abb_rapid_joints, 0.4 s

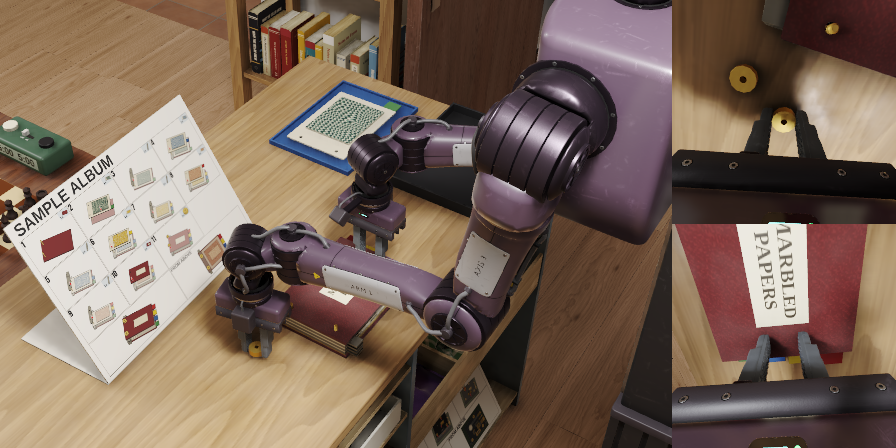R joints 9 -2 -23 79 -40 -87 -27, 432 -31 49, 0 0 -100, 100 0 0, 30. L joints 8 -3 0 76 24 -83 79, 482 234 22, 0 0 -100, -98 -21 0, 25. Torso joints 927. Base. Camera -226 1040 1204, 43 -63 -65, -83 -56 0
T_ROB_R: MoveAbsJ [8.6,-1.5,-23.1,79.4,-40.2,-86.9,-26.5], vmax, fine, tool0;
T_ROB_R: g_MoveTo 30.1;
T_ROB_L: MoveAbsJ [7.7,-2.8,-0.3,75.8,23.7,-83.0,79.3], vmax, fine, tool0;
T_ROB_L: g_MoveTo 24.8;
Set_torso [926.6];
Set_base [0.0,0.0,0.0];

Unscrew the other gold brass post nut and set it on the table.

T_ROB_R: MoveAbsJ [8.7,-1.3,-23.4,79.0,-40.1,-86.6,-26.5], vmax, fine, tool0;
T_ROB_R: g_MoveTo 30.2;
T_ROB_L: MoveAbsJ [8.0,-3.3,0.5,74.4,22.9,-81.8,78.6], vmax, fine, tool0;
T_ROB_L: g_MoveTo 35.8;
